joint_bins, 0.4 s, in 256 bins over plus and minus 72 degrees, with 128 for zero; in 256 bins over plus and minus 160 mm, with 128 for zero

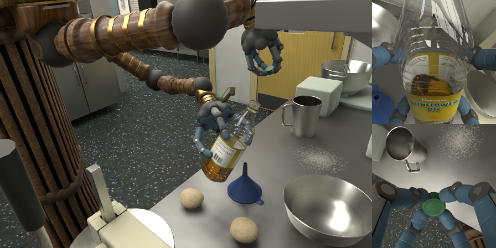R joints 51 97 -86 107 76 -78 -128, 780 -239 371, 42 0 -91, -90 -12 -42, 30, tips 0 -25 177, 25 -1 176, 0 25 176, -25 -1 176. L joints 2 46 -73 93 -113 38 -37, 510 -447 221, -5 -93 -37, -26 -34 90, 104, tips 0 63 178, 61 -3 178, 3 -61 178, -60 2 178. Torso joints 480. Camera 224 -1056 672, 22 85 -48, 95 -29 -8

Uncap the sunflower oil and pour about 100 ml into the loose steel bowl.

128 128 128 128 128 128 128 20 128 128 128 128 128 128 128 128 128 128 128 128 107 133 138 110 123 129 160 116 128 128 128 128 128 128 128 128 128 128 128 128 128
